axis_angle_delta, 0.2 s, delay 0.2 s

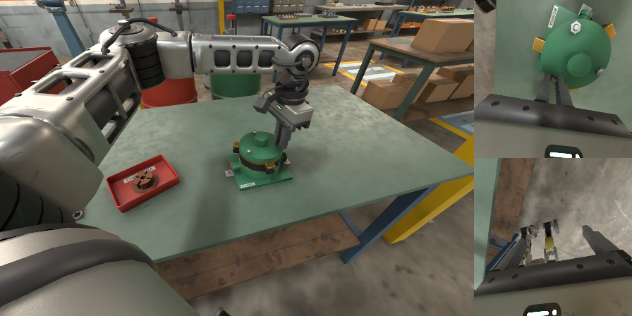R 342 -215 1067, 0 0 -100, 0 -100 0, 110. L 499 171 961, 0 0 -100, 54 84 0, 12. Base. Head 34 43. Camera 109 47 1271, 61 41 -68, 56 -83 0

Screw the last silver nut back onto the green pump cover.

right position: 0.0 0.0 0.0
left position: -0.2 -0.1 0.0; rotation: 0.00 -0.02 -1.00 1.4; gripper: 0.0
base: 0.0 0.0 0.0
